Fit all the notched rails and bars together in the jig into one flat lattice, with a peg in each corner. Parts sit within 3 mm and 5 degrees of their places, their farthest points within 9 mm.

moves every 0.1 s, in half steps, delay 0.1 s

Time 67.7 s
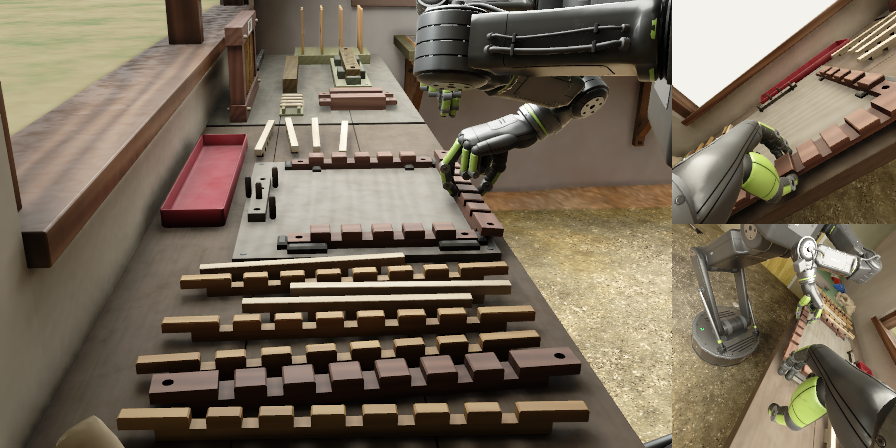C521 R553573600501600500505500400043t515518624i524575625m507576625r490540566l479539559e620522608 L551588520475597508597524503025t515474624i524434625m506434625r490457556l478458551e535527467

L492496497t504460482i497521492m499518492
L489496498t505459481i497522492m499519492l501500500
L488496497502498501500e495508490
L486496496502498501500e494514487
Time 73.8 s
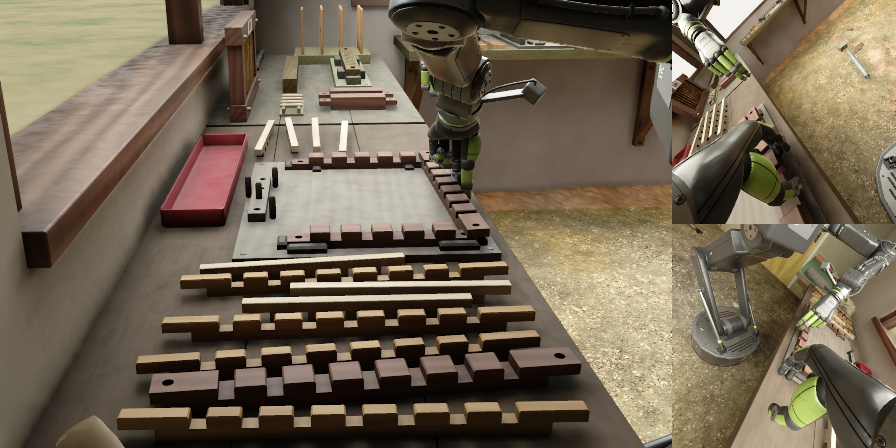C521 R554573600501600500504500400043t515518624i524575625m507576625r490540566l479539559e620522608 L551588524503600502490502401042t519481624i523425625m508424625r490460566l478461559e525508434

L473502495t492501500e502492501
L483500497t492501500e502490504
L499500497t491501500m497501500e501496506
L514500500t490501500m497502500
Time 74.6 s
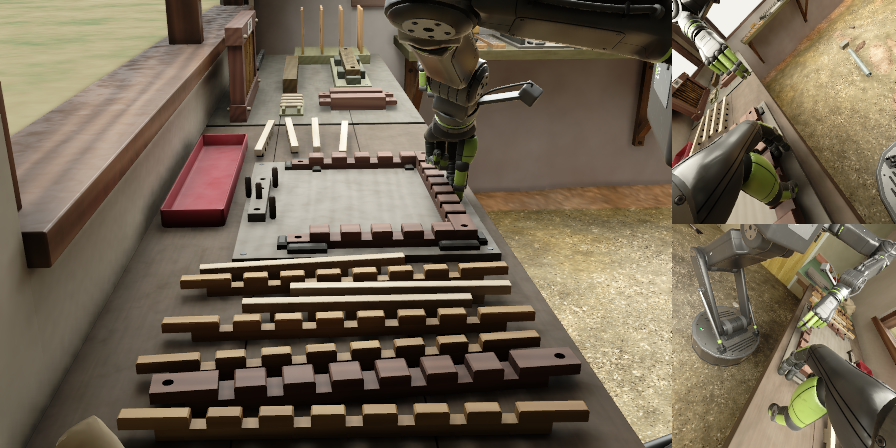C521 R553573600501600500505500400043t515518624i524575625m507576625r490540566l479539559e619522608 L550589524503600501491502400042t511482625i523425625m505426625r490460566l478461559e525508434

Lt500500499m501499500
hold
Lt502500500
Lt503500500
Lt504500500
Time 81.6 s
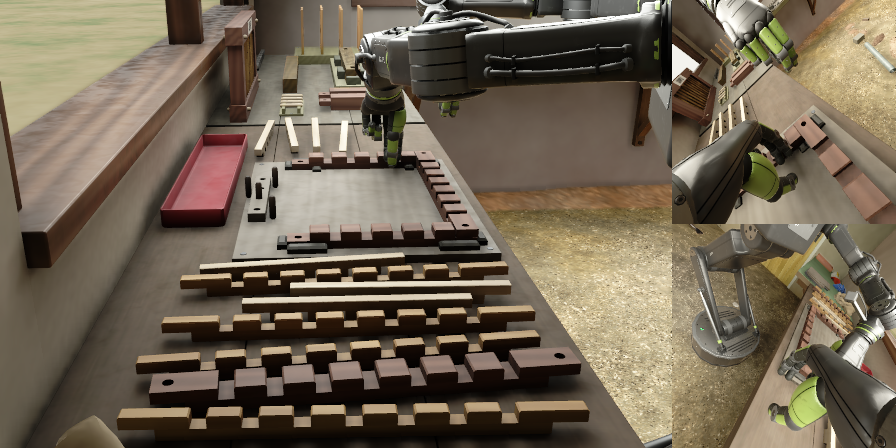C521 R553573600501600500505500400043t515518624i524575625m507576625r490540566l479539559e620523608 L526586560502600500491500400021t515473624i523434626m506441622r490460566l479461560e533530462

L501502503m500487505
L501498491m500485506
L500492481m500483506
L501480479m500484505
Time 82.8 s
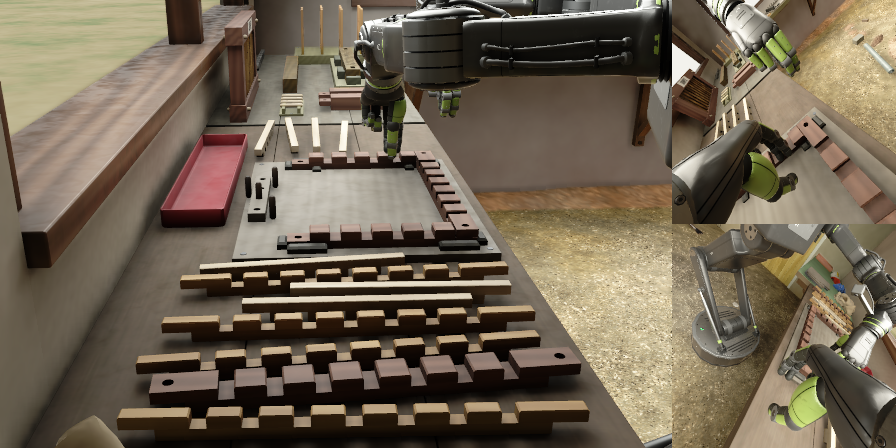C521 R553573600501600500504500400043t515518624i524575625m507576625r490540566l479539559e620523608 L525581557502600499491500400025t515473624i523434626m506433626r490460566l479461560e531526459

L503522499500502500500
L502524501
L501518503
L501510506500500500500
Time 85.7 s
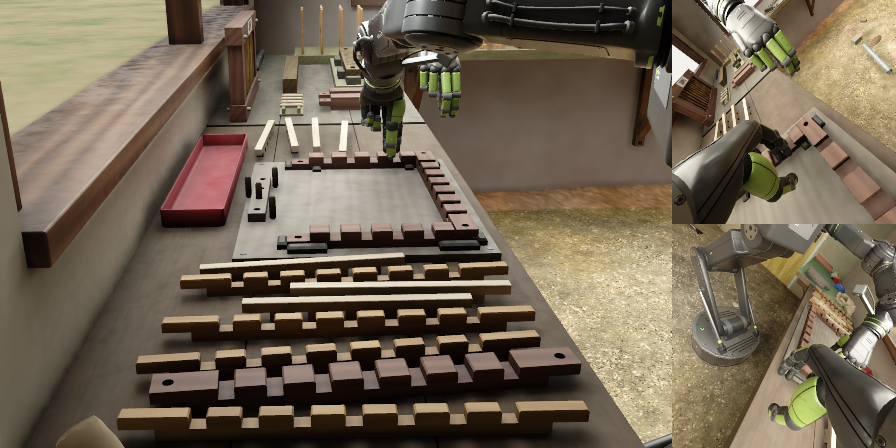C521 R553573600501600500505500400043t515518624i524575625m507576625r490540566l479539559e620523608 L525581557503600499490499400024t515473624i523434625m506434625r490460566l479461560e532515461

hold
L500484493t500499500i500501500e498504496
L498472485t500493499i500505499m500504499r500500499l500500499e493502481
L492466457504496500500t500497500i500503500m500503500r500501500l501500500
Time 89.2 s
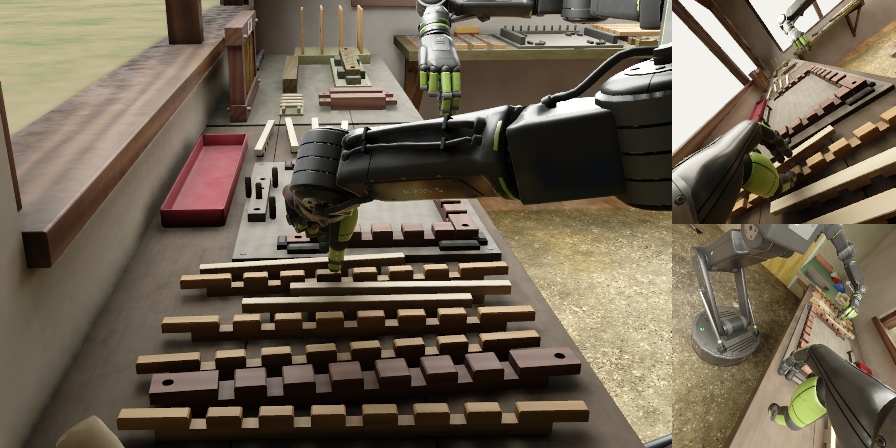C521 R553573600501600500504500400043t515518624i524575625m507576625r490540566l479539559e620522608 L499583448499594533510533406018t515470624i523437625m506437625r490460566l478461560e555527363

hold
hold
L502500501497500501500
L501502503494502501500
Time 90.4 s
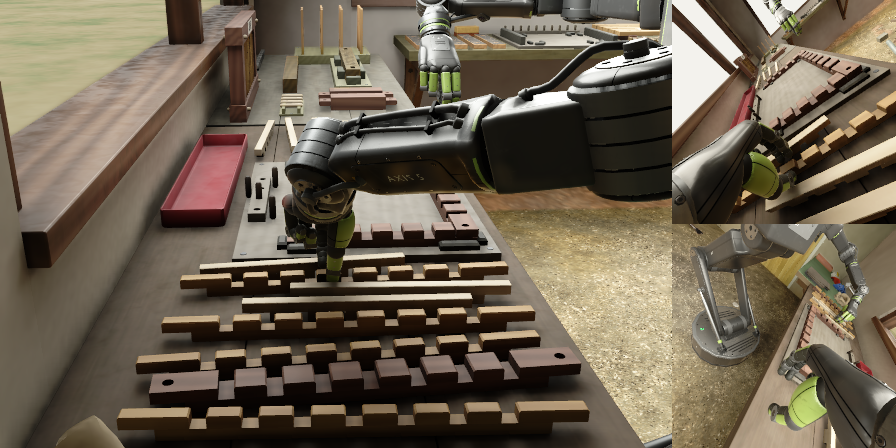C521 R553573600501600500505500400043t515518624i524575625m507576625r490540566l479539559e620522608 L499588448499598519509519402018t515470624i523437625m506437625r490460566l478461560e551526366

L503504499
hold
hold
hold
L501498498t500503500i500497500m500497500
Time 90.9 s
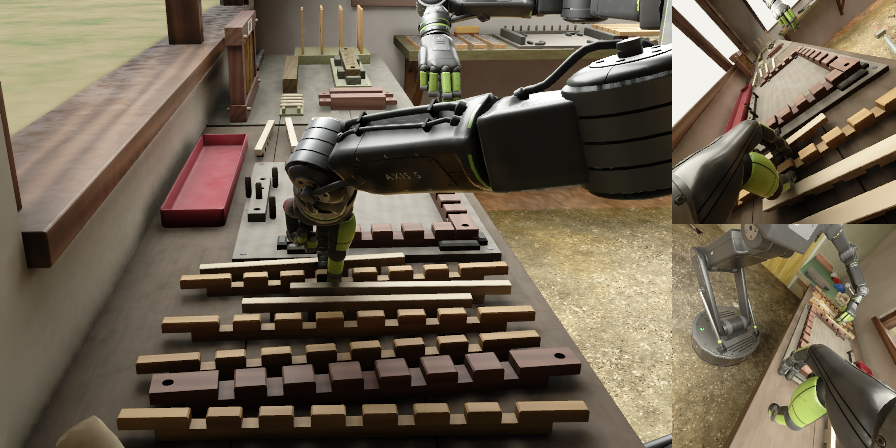C521 R553573600501600500504500400043t515518624i524575625m507576625r490540566l479539559e620522608 L499589448499599517509517402018t515470624i523437625m506437625r490460566l478461560e551526367

L500498496
L501498498
L503500499498500499500
L502500501
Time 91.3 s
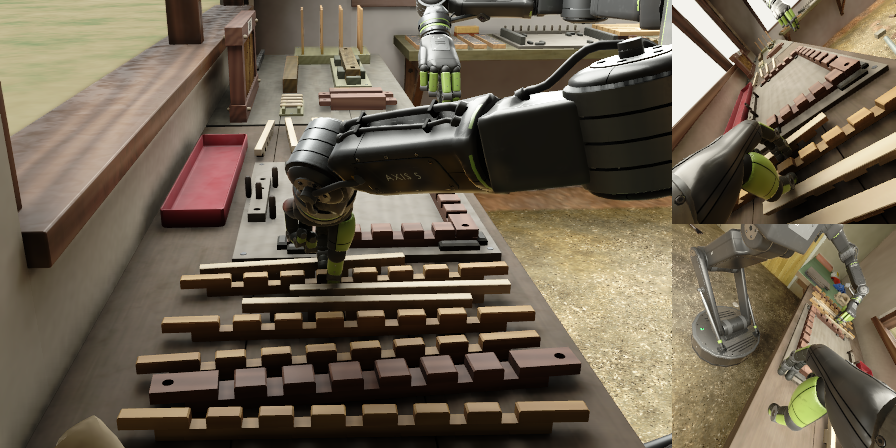C521 R553573600501600500504500400043t515518624i524575625m507576625r490540566l479539559e620522608 L499589448499599517509517402023t515472624i523434625m506434625r490460566l478461560e551526367

hold
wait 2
Lt500495500i500504500m500505500
hold
Li500504500m500505500
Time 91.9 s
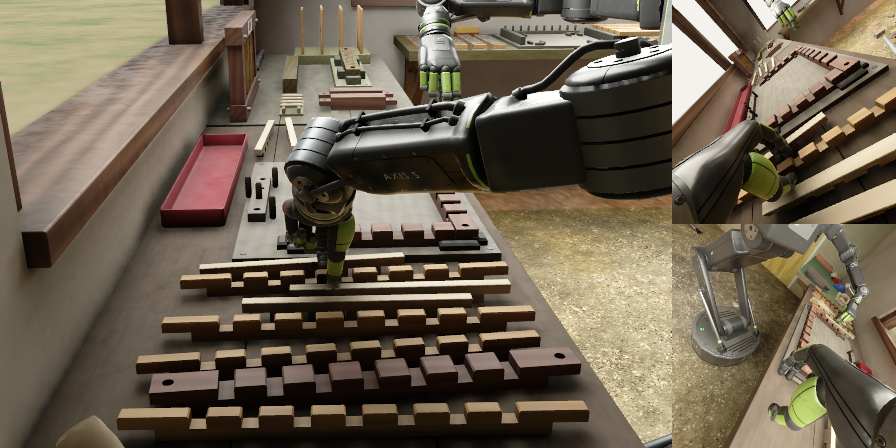C521 R553573600501600500504500400043t515518624i524575625m507576625r490540566l479539559e620522608 L499590448499599516509516402022t515472624i523435625m506435625r490460566l478461560e550526367

Lt500497500i500504500m500505500
Lt500497500i500504500m500505500
Lt500497500i500504500m500501500
Lt500501500i500504500m500499499
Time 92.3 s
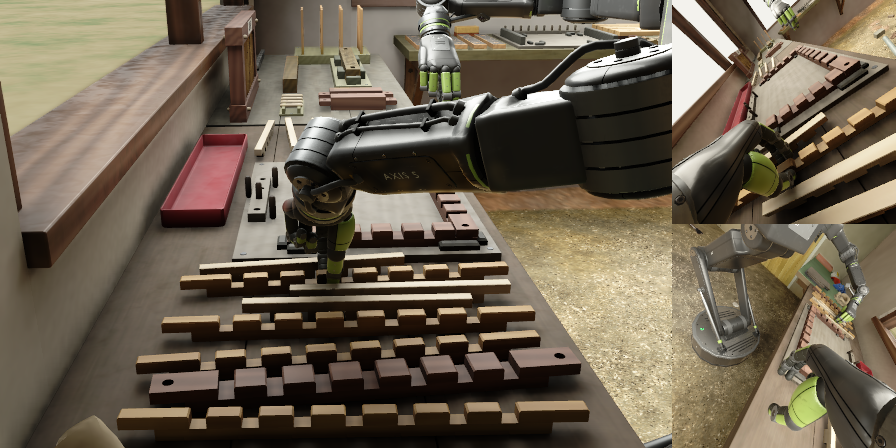C521 R553573600501600500505500400043t515518624i524575625m507576625r490540566l479539559e620522608 L499590448499599516509516402012t515468624i523440625m506441626r490460566l478461560e550526367

Lt501497500i500501500m500503499
Lt501492498i499502499m500506498r500500498l501500498
Lt501487496i499504498m500507498r500500497l501500497
L501496498503500499500t501487496i499505498m500507497
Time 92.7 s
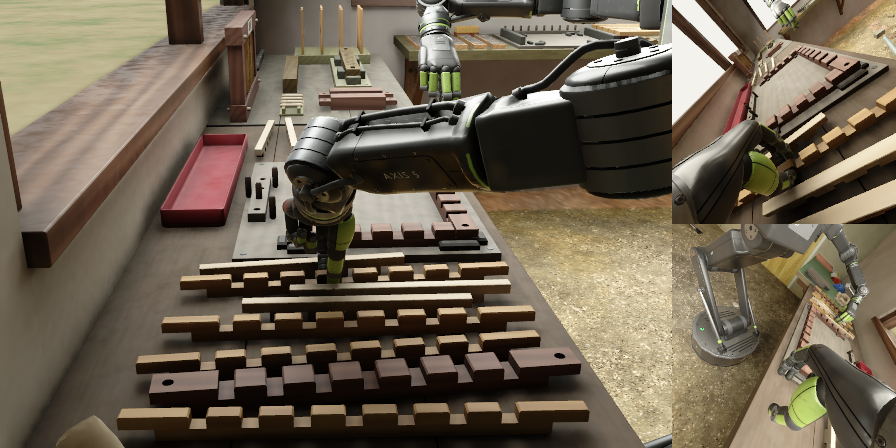C521 R553573600501600500504500400043t515518624i524575625m507576625r490540566l479539559e620522608 L499590448499599516509516402011t515467625i524441626m506441626r490460566l479461560e550526367

L502488497507500500500t501487496i499506498m500508497r500500497l501500497
L500480496512500500500r500500497
L500472496517500499500r500500497l501500498
L500462496520500498500m499507497r500500497l500500498
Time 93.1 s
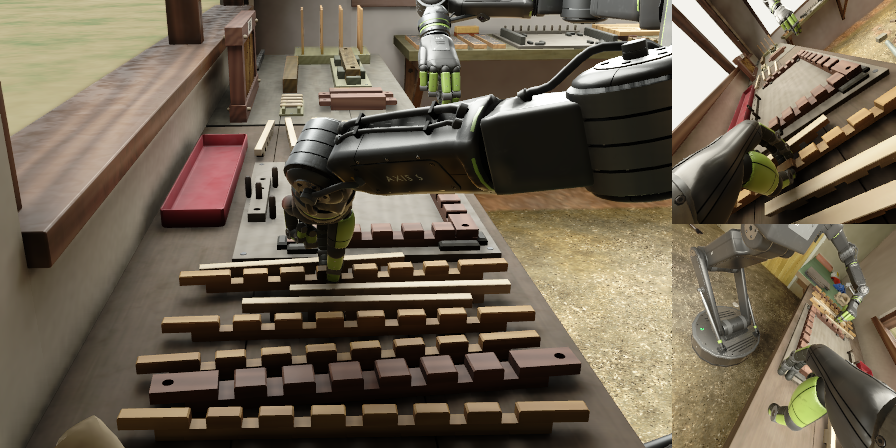C521 R553573600501600500505500400043t515518624i524575625m507576625r490540566l479539559e620522608 L499588448499598521509521402010t515466624i523441625m507442625r490460562l479461556e552526366

L501450498518498497500
L506440509513492499500r500499497l500500498
L515436528503482499500e513476487
L522452544498472499500r500499498l500499498e508472491
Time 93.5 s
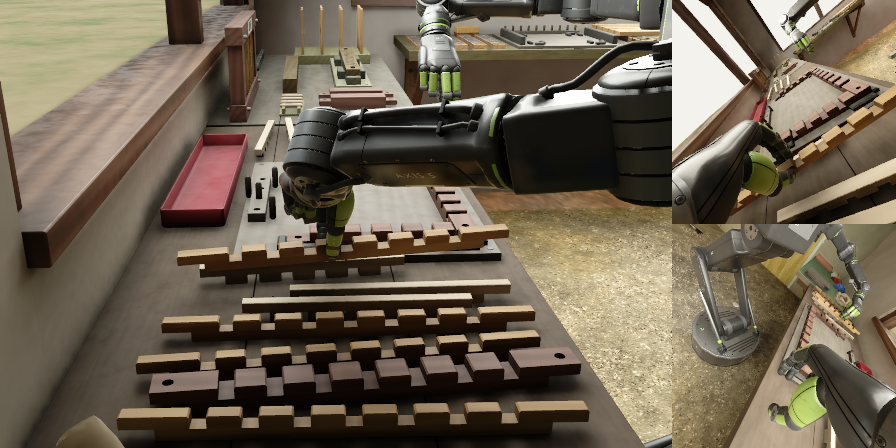C521 R553573600501600500504500400043t515518624i524575625m507576625r490540566l479539559e620522608 L499578449500595533511532406010t515466624i523442625m507442625r490460559l479461554e555526363

L528474557496466500500e498474499
L531492557496466500500e491476504
L526494552498470499500r499499499l500499499
L525496544499472497500
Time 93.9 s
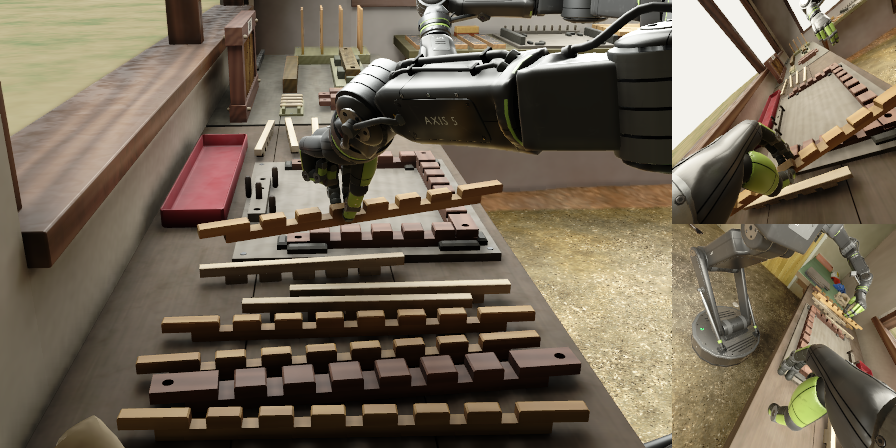C521 R553573600501600500504500400043t515518624i524575625m507576625r490540566l479539559e620522608 L504572460493596528532529410010t515466624i523442625m507442625r491459557l479460552e555520363

L523498543497472498500
L525498544497472498500r500498499l500499499e471494524
L524498545498472499500e465500533
L525498554498468499500
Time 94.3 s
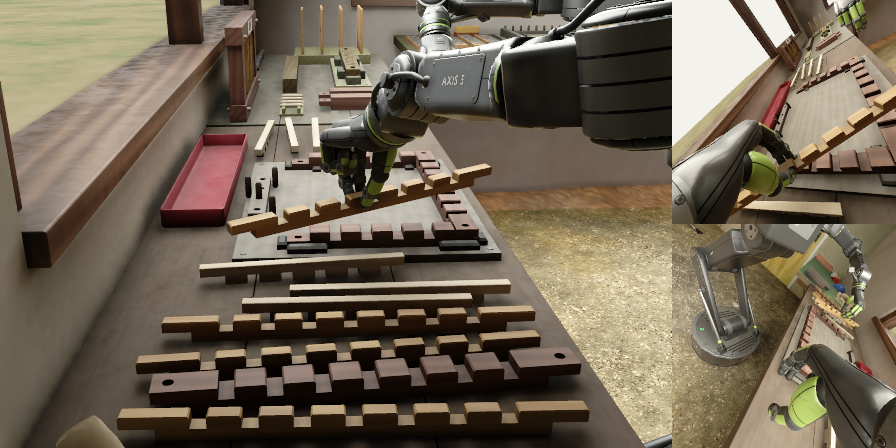C521 R553573600501600500505500400043t515518624i524575625m507576625r490540566l479539559e620522608 L508572469490596524550526418010t515466624i523442625m507442625r490458556l478459551e550518367

L527498559497462498500
L527494562498460496500
L529496563498460496500
L529496563497460498500e437508609
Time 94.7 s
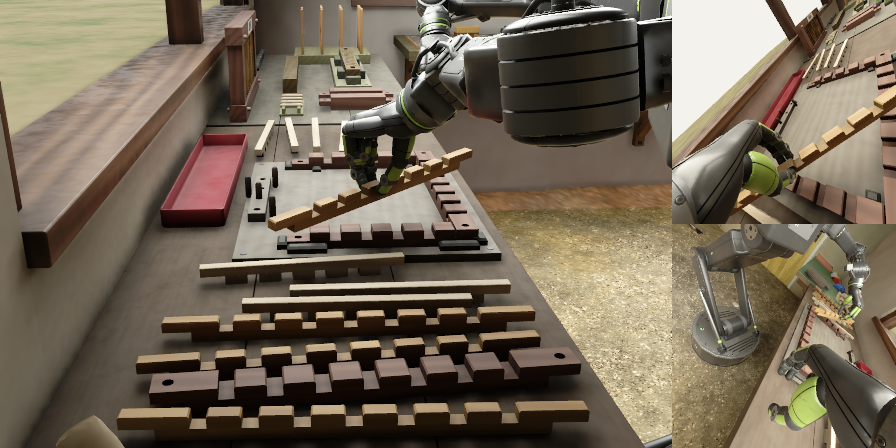C521 R553573600501600500504500400043t515518624i524575625m507576625r490540566l479539559e620522608 L514572481486597519570523433010t515466624i523442625m507442625r490457556l478458550e539521379

L531498564497460498500e442506619
L529496563498460496500e453504631
L528498560498460496500
L531498560498460496500
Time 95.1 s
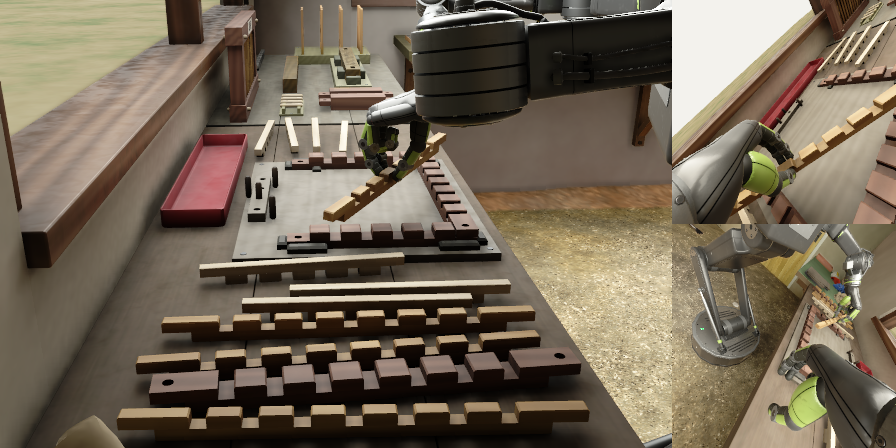C521 R553573600501600500505500400043t515518624i524575625m507576625r490540566l479539559e620522608 L519572495484598513587520456010t515466624i523442625m507442625r490457556l478458550e527523404

L528496560499462497500
L528500557499462497500
L527502555499464497500e510500612
L525508551499468497500e516486602
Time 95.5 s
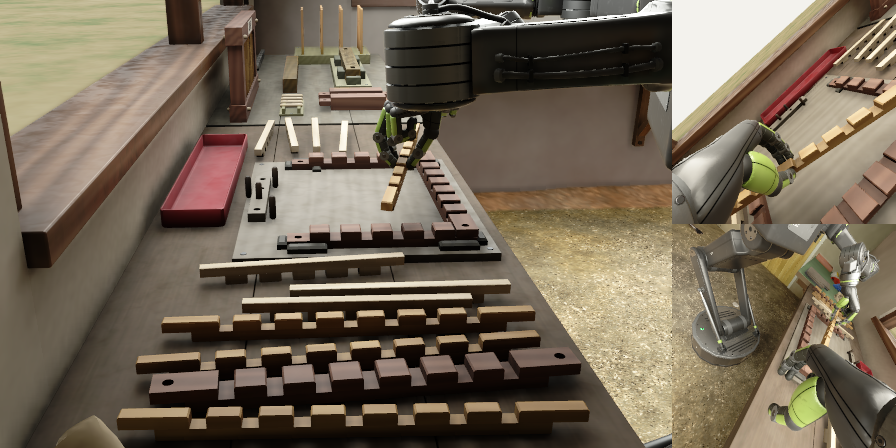C521 R553573600501600500504500400043t515518624i524575625m507576625r490540566l479539559e620523608 L525572509485599507597517482010t515466624i523442625m507442625r490457556l478458550e524526431

L522514544499472497500e518486584
L515522528501480498500e517486563
L508524514501488498500e509480534
L502518504e506488518
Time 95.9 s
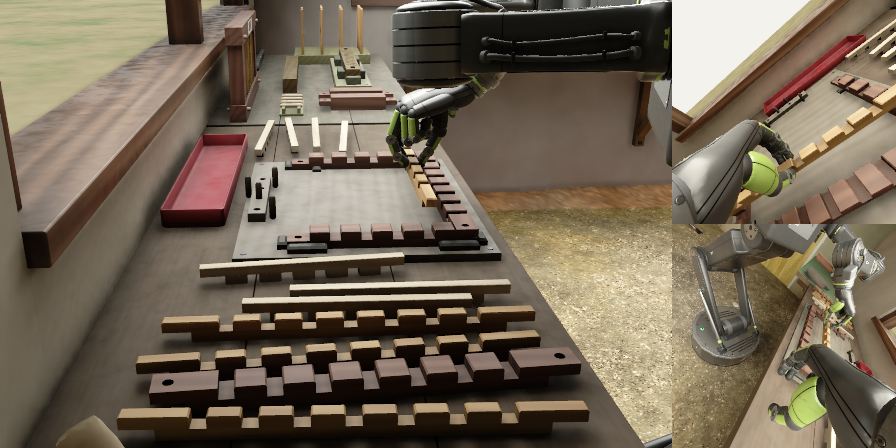C521 R553573600501600500504500400043t515518624i524575625m507576625r490540566l479539559e620522608 L530575518486599503599514503010t515466624i523442625m507442625r490457556l478458550e527523449

hold
hold
Lt500487496i500505499m499508497
hold
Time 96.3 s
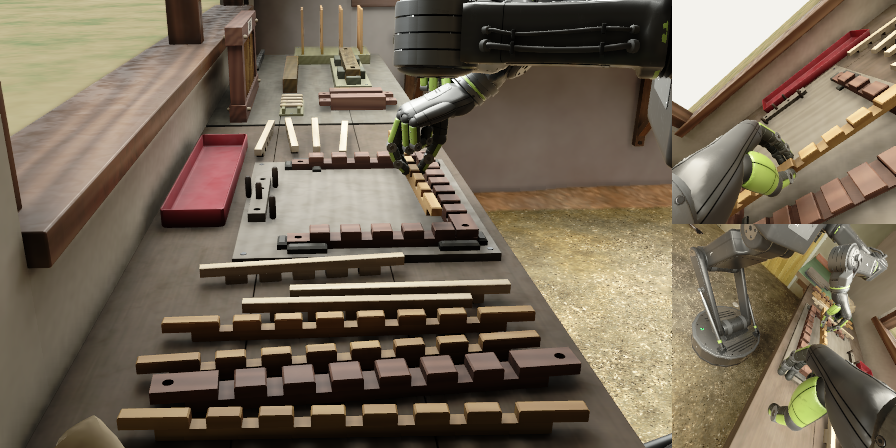C521 R553573600501600500505500400043t515518624i524575625m507576625r490540566l479539559e620522608 L530578519486599503599514505010t515466624i523442625m507442625r490457556l478458550e528521451

hold
hold
hold
hold
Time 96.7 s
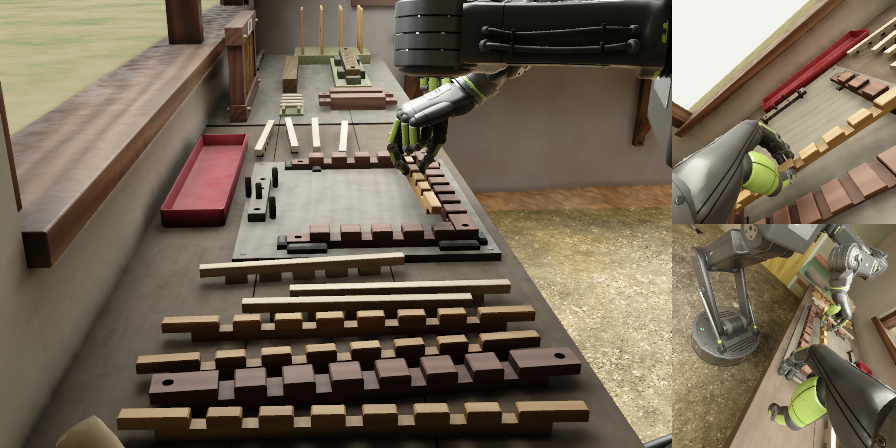C521 R553573600501600500504500400043t515518624i524575625m507576625r490540566l479539559e620522608 L530578519486599503599514505010t515467624i524442626m506443626r490457556l478458550e528521451

L500498496
hold
hold
L502496497
hold
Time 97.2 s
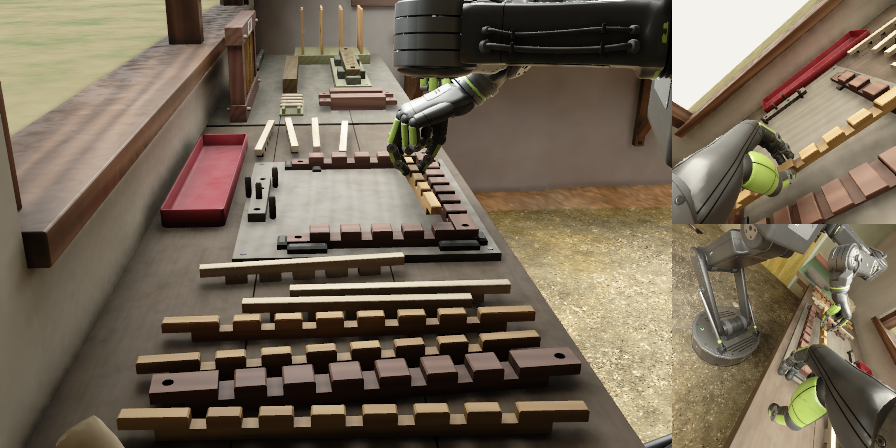C521 R553573600501600500504500400043t515518624i524575625m507576625r490540566l479539559e620522608 L530578519486599503599513505010t515467624i524442626m506443626r490457556l478458550e527522451

hold
L499502497501502498500
L498506499499506497500
L499508497499506497500
L501506498
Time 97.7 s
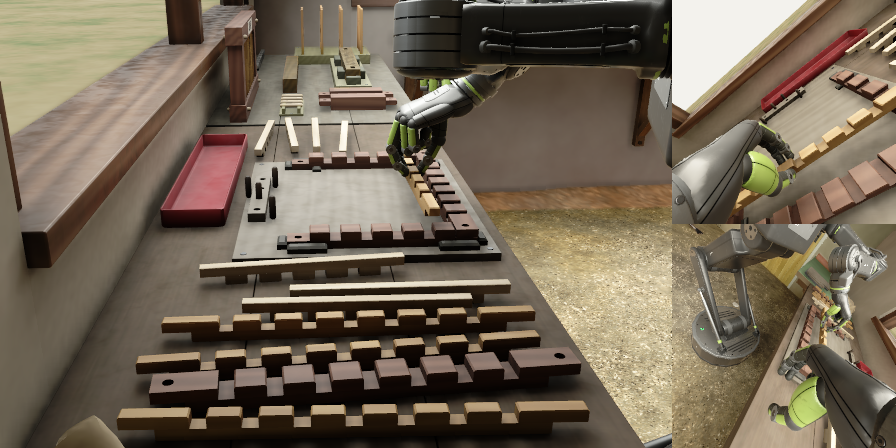C521 R553573600501600500504500400043t515518624i524575625m507576625r490540566l479539559e620522608 L530579519487599503599512503010t515467624i524442626m506443626r490457556l478458550e527522450

hold
hold
L502498497
hold
hold
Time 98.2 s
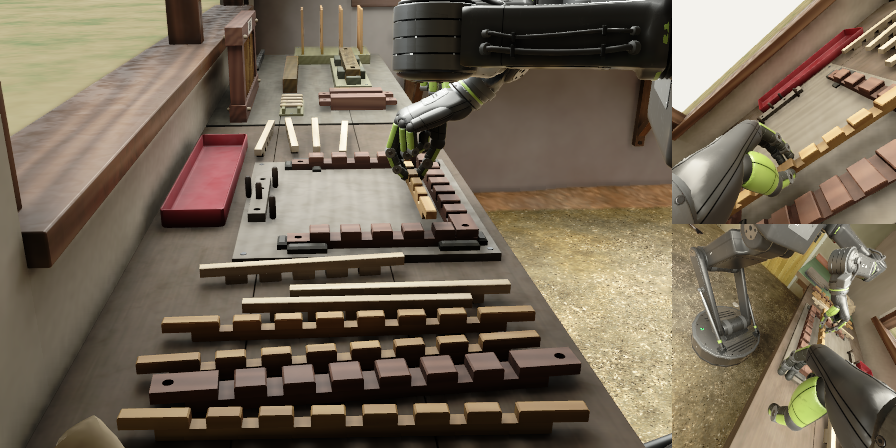C521 R553573600501600500505500400043t515518624i524575625m507576625r490540566l479539559e620522608 L530580519488599503599512501010t515467624i524442626m506443626r490457556l478458550e527522450

hold
L501500498
L500502500500502500500
L501508498
L501514498
L501516498
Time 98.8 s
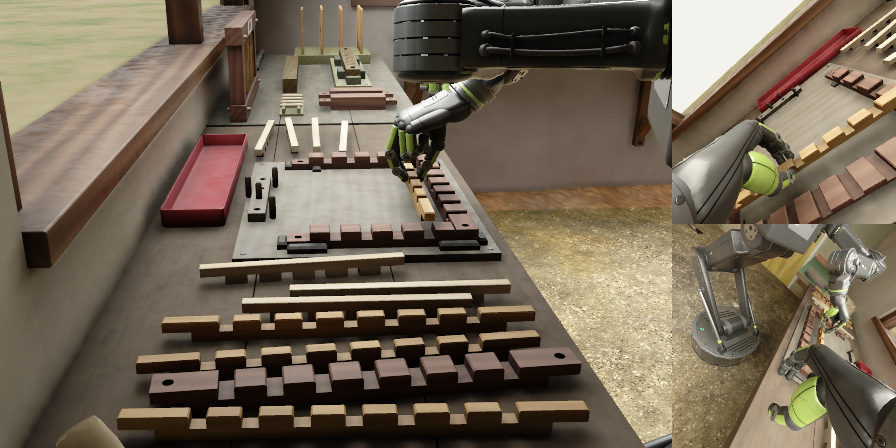C521 R553573600501600500504500400043t515518624i524575625m507576625r490540566l479539559e620522608 L530581519488599503599512501010t515467624i524442626m506443626r490457556l478458550e527523450

L501514498
L502510497
hold
hold
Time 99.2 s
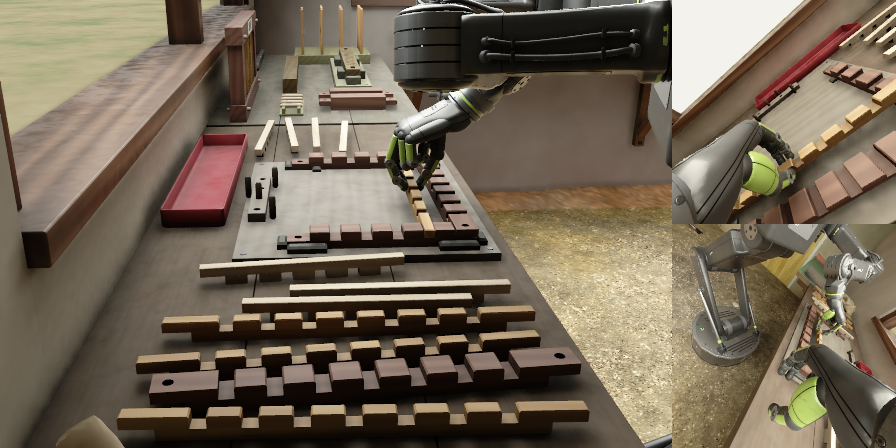C521 R553573600501600500504500400043t515518624i524575625m507576625r490540566l479539559e620522608 L530585519488599503599512501010t515466624i524442626m506442626r490457556l478458550e527525450

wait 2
L500502496t501479492i498509496m500511494r500500501l501500501
L500508493t502471487i497513494m499516491
L501512491t502470487i497514494
L501514491t502470487r500500499
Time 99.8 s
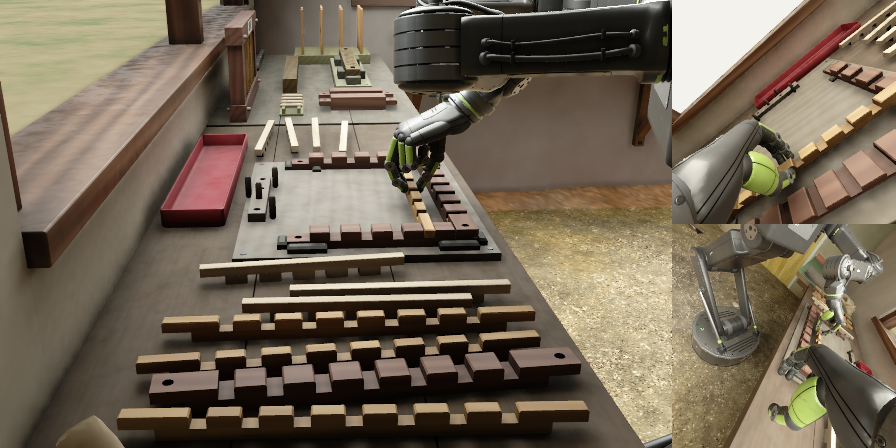C521 R553573600501600500504500400043t515518624i524575625m507576625r490540566l479539559e620522608 L530586519488599504599512501008t515466624i524442625m506443625r490457557l478458551e527526450

L501516494m500516492
L501520494
L500516496
hold
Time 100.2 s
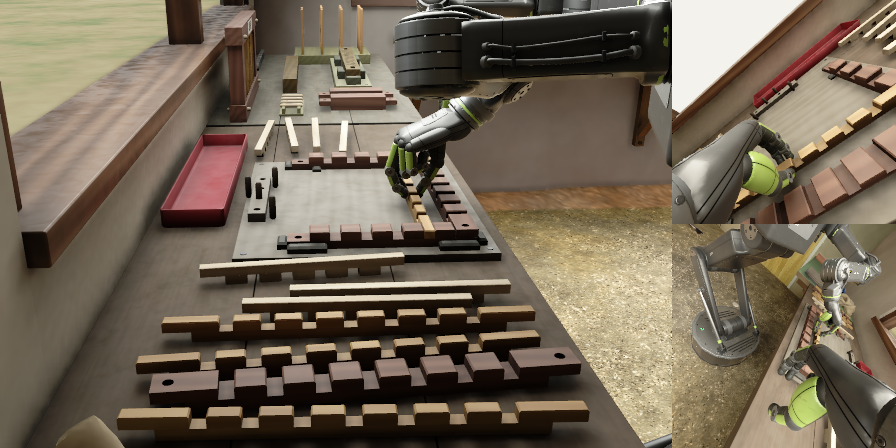C521 R553573600501600500504500400043t515518624i524575625m507576625r490540566l479539559e620522608 L530587519488599504599512501008t515465624i524442625m506443625r490457556l479458551e527527450

hold
hold
hold
L500506496t502477491i498511496m499512494e501494506
L502498497500500500500t500492498i499504499m500504498e501492506
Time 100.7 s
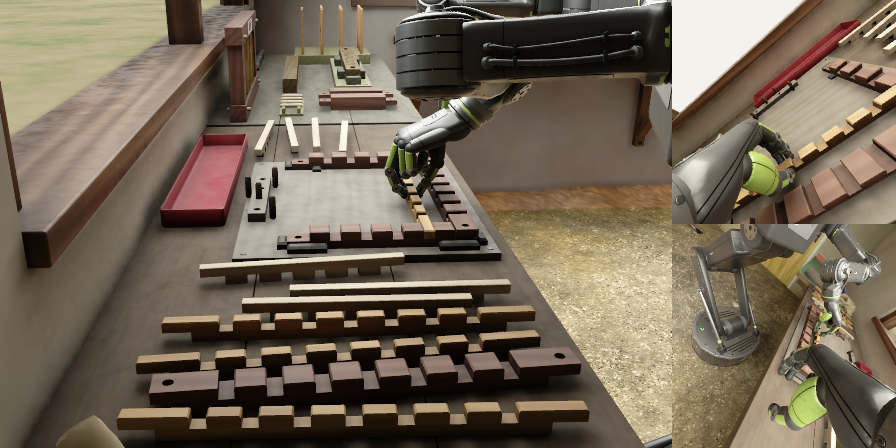C521 R553573600501600500505500400043t515518624i524575625m507576625r490540566l479539559e619522608 L530588519488599504599512501008t515466624i524442625m506443625r490457556l479458551e527527450

L502498497t500501500i500499500m500499500
Lt500503500i500497500m500497500
L502498497t500505500i500495500m500495500
L502494497t500505500i500493500m500493500r500502503l500502502
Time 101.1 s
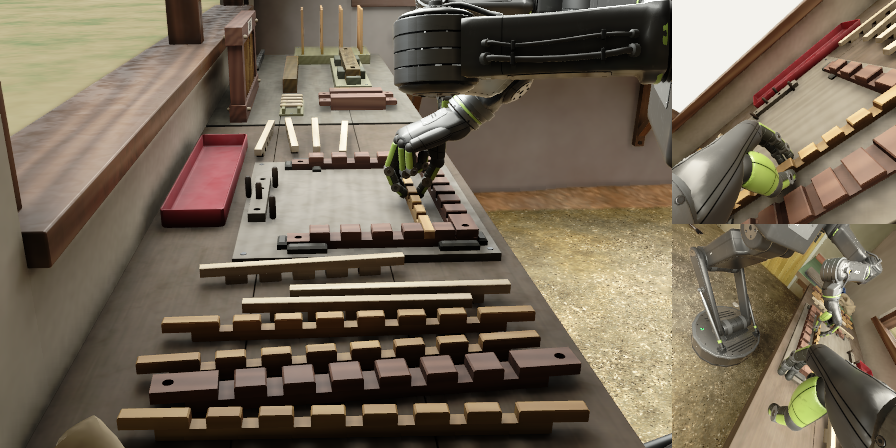C521 R553573600501600500505500400043t515518624i524575625m507576625r490540566l479539559e620522608 L530587519488599504599512501012t515468624i524440625m506441625r490457556l479458551e527526450

L501484498t500503500i500496500r500502506l500501503
L499470497r500501504l501502506
L497446489502502501500r500500503l500501504
L495430478501508503500r500500502l500500503
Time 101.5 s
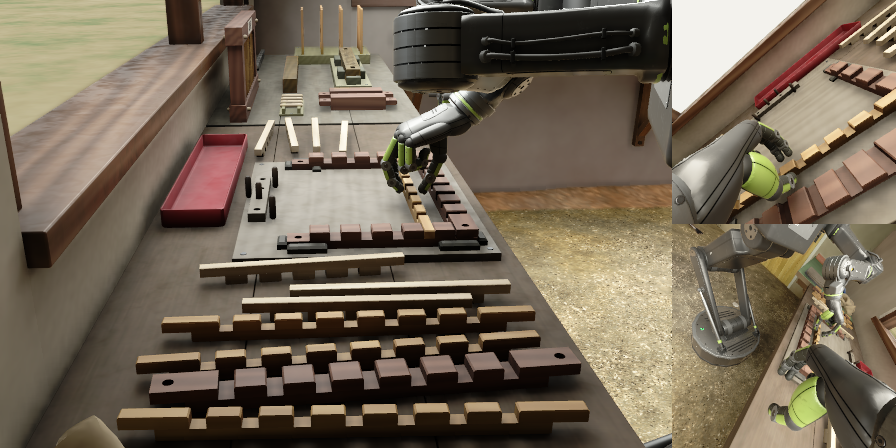C521 R553573600501600500504500400043t515518624i524575625m507576625r490540566l479539559e620522608 L530584519488599504599512501023t515472624i524435625m506434625r490459561l479460555e527525449

L485444453499522502500l500500502
L474474429499532502500r500500502l501501502e480464393
L469492414501536503500r500500502
L468496412501538503500r500500502l500500501
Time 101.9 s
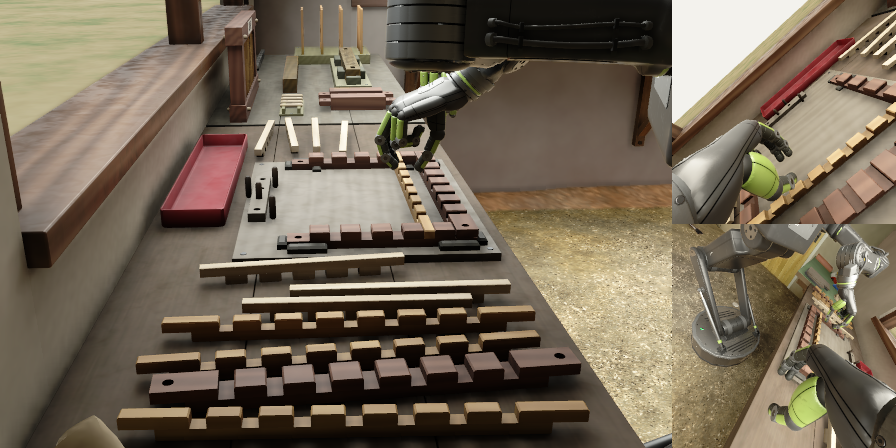C521 R553573600501600500504500400043t515518624i524575625m507576625r490540566l479539559e620522608 L526574510487599506598514486023t515472624i524435625m506434625r490459563l479461558e524517435

L470498413501538503500r500500502l500500501
L471498414501538503500
L474498413501538503500r500501501e545490353
L472500412501538503500
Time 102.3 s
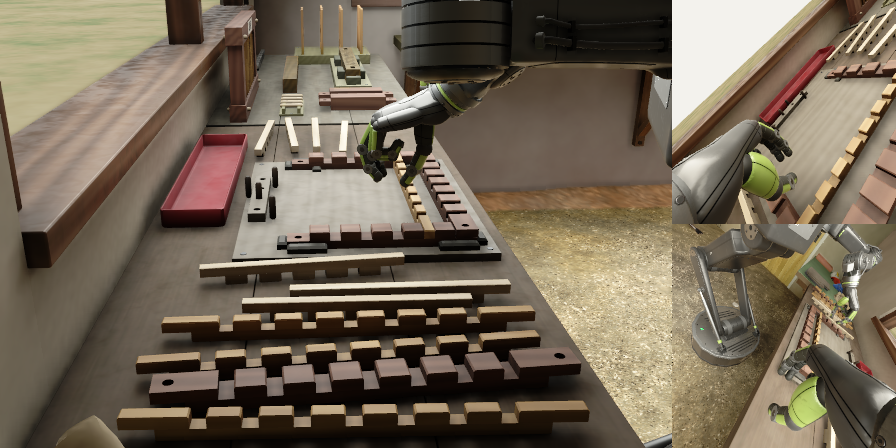C521 R553573600501600500504500400043t515518624i524575625m507576625r490540566l479539559e620522608 L520574492486599510590517460023t515472624i524435625m506434625r490459565l479461560e527515404

L472498412501538503500
L474498410501538503500
L475500409502538501500
L474500413503538502500
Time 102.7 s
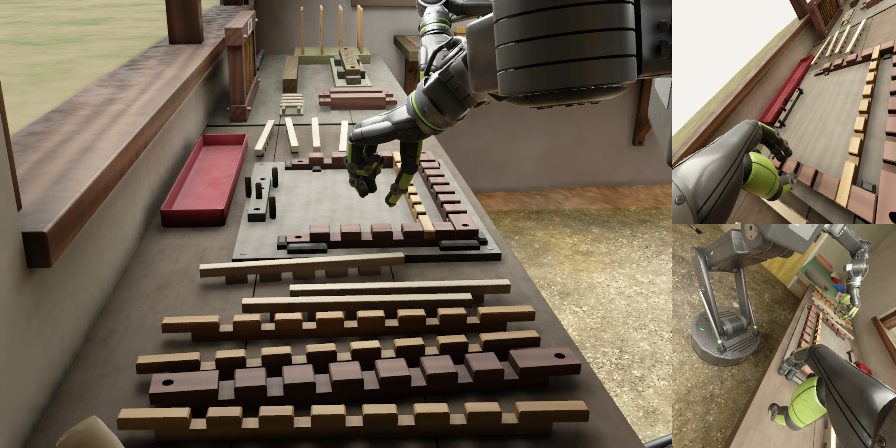C521 R553573600501600500504500400043t515518624i524575625m507576625r490540566l479539559e620522608 L514574473487598514575519436023t515472624i524435625m506434625r490460566l479461560e542514375

L477498424502534504500e570488437
L481496436502528504500
L482496442501526503500
L483500440502524501500
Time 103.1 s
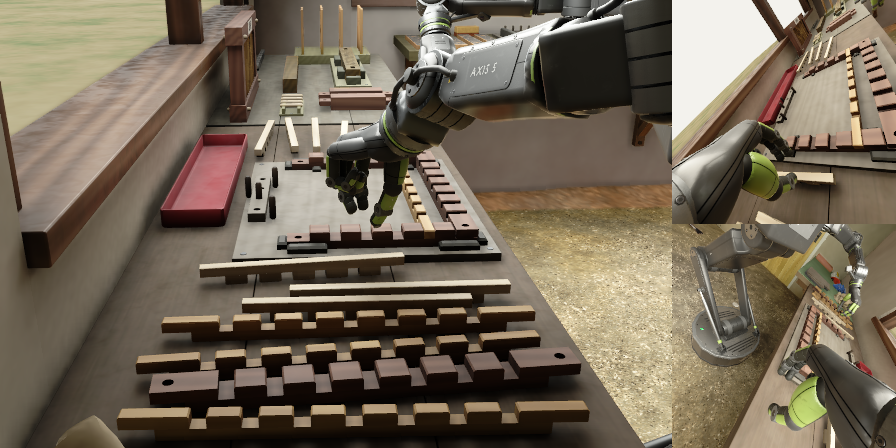C521 R553573600501600500505500400043t515518624i524575625m507576625r490540566l479539559e620522608 L509574457489598519557521420023t515472624i524435625m506434625r490460566l479461560e558513361

L485500441502524501500e534528476
L486500439501528503500
L483500428501532503500
L480498419502536501500
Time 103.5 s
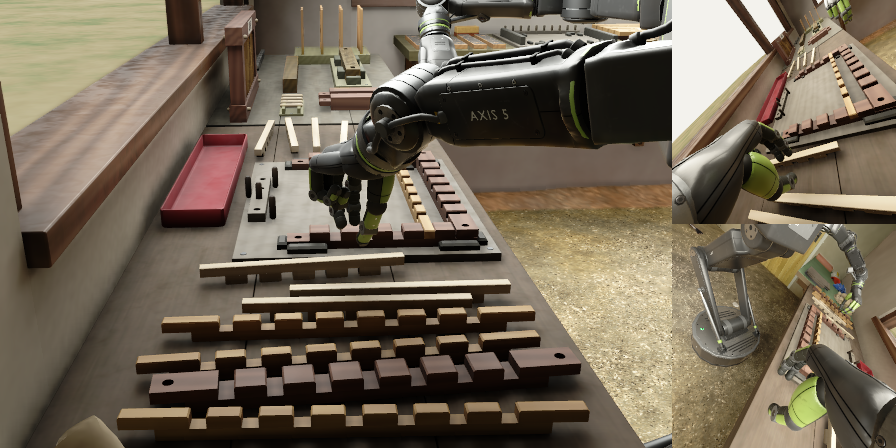C521 R553573600501600500504500400043t515518624i524575625m507576625r490540566l479539559e620522608 L506574444492597521541523412023t515472624i524435625m506434625r490460566l479461560e565518356

L480502415502538501500
L481508422503536502500
L484522436503530502500
L490536451502522501500
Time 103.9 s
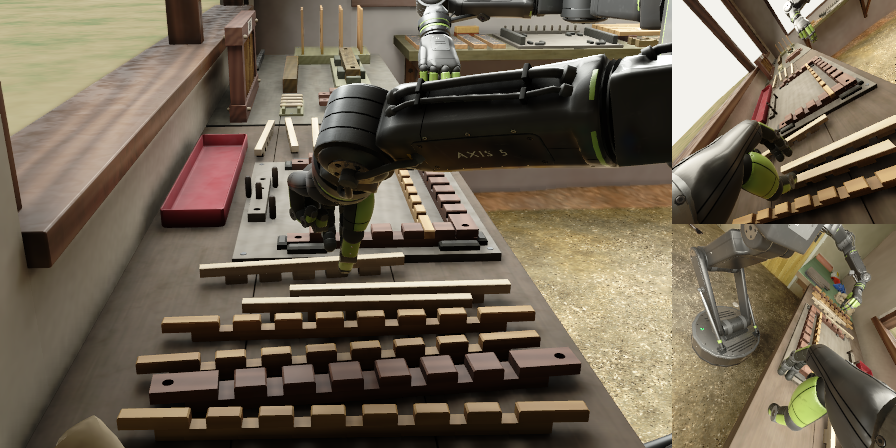C521 R553573600501600500505500400043t515518624i524575625m507576625r490540566l479539559e619522608 L501575427497597525516525405023t515472624i524435625m506434625r490460566l479461560e567519355

L495536473500514500500
L499528490
L502516497
hold
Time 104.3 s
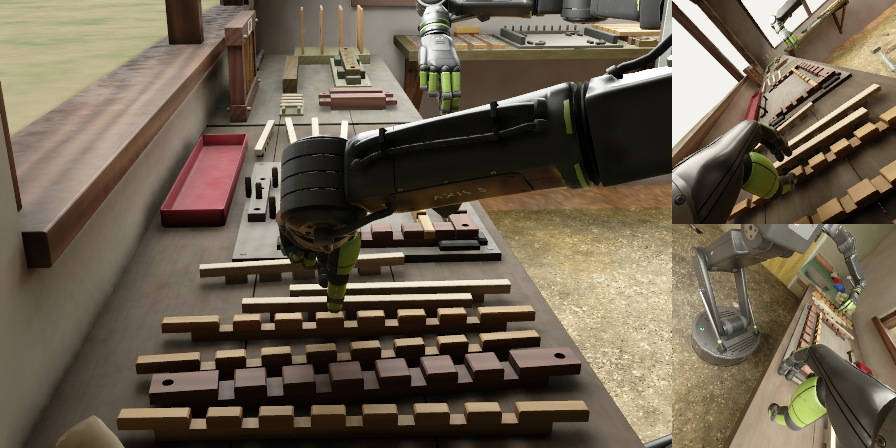C521 R553573600501600500504500400043t515518624i524575625m507576625r490540566l479539559e620522608 L499582420500596527505527404023t515472624i524435625m506434625r490460566l479461560e563520357

hold
hold
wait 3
L501498503
hold
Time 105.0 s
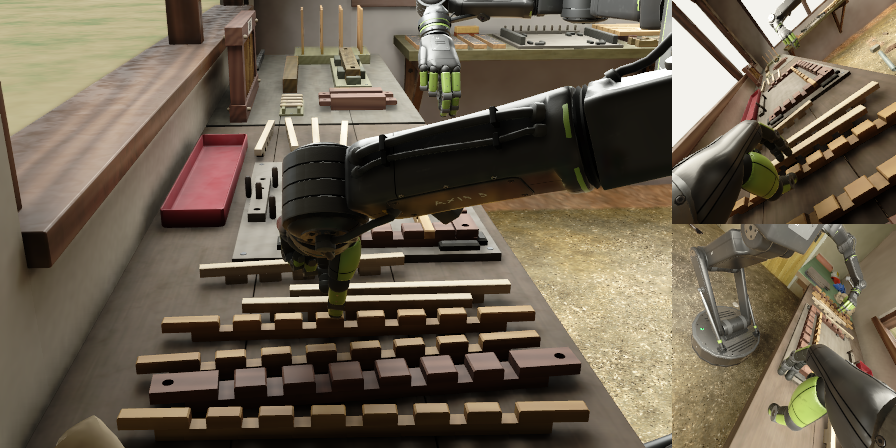C521 R553573600501600500504500400043t515518624i524575625m507576625r490540566l479539559e620522608 L500583420500596526506526404023t515472624i524435625m506434625r490460566l479461560e563520357

hold
hold
L503506502
L501514506499502502500
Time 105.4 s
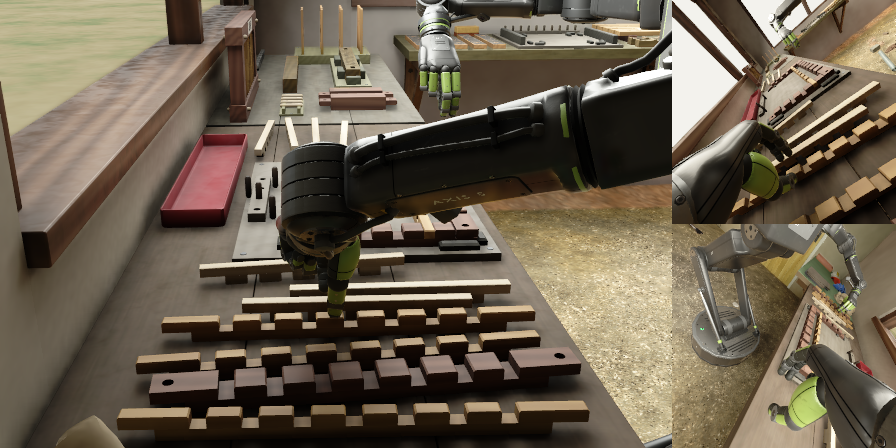C521 R553573600501600500504500400043t515518624i524575625m507576625r490540566l479539559e620522608 L499583420499596526506526404023t515472624i524435625m506434625r490460566l479461560e563520357

L500522504
L499524502
L502522501
L503516499
